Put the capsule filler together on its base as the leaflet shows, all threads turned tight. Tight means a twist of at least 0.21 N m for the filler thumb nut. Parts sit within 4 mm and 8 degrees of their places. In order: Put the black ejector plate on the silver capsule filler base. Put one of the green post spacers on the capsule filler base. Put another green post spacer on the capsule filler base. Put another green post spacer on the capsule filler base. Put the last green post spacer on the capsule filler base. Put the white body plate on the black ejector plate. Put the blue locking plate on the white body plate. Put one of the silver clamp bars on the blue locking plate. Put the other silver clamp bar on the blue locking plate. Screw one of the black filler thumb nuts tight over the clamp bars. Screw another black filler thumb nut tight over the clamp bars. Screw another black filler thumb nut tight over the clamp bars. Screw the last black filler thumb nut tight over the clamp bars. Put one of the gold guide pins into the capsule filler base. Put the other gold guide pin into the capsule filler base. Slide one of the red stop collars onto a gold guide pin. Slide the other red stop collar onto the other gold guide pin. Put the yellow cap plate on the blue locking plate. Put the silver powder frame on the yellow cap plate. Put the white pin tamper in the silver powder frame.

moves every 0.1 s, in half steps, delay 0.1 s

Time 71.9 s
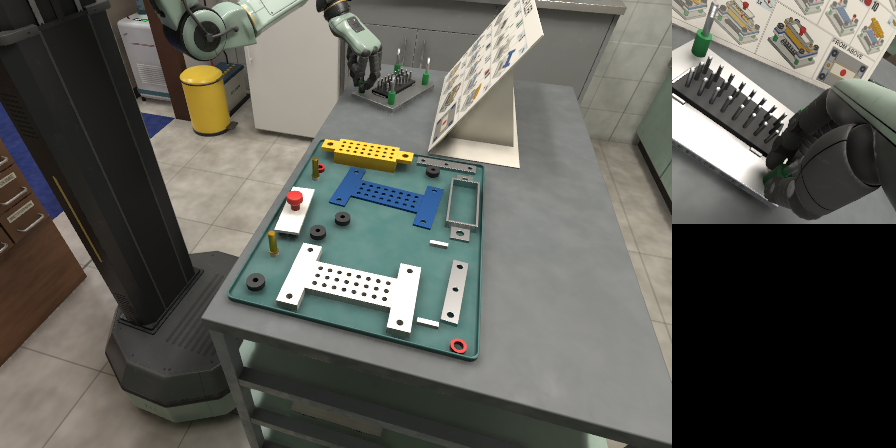C542 R520611509501600501575500434007t520543649i531569650m508570649r487552568e431567468

R500498500t500499500i500501500m500501500
Ri500501500
Rt501499500i500501500m500501500
Ri500501500m500502500
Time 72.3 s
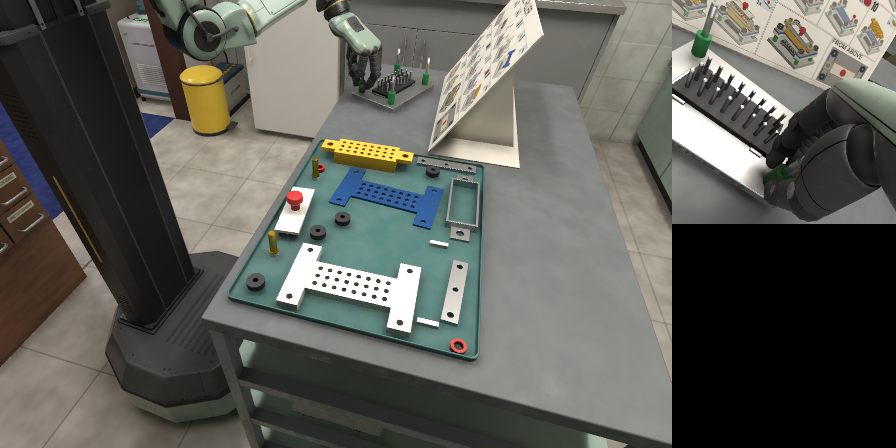C542 R520611509501600501575500434010t520541649i531570650m508571650r487552568e431567468

Rt500495500i500506500m500506500r500500501
Rt500492500i500511500m500510500r500498505
Rt500490500i500512500m500511500r500497508
Rt500489500i500511500m500511500r500497508
